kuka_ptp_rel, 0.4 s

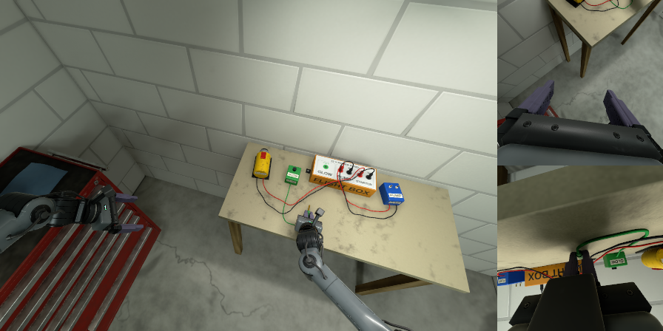R joints -1 14 -23 73 35 -32 -148, 505 -351 20, 64 -42 -65, 55 84 1, 11. L joints 79 50 -103 73 -43 24 -143, 588 277 230, 16 -54 -82, -98 -16 -9, 94. Torso joints 759. Base. Camera 229 -18 920, 54 -14 -83, -25 -97 0

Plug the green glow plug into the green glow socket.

R: PTP_REL {A1 -2.15, A2 -3.06, A3 9.17, A4 9.98, A5 -2.04, A6 -4.51, A7 8.80}
R: GRIP(0.4)
L: PTP_REL {A1 0.05, A2 0.00, A3 -0.01, A4 -0.03, A5 -0.04, A6 0.03, A7 -0.02}
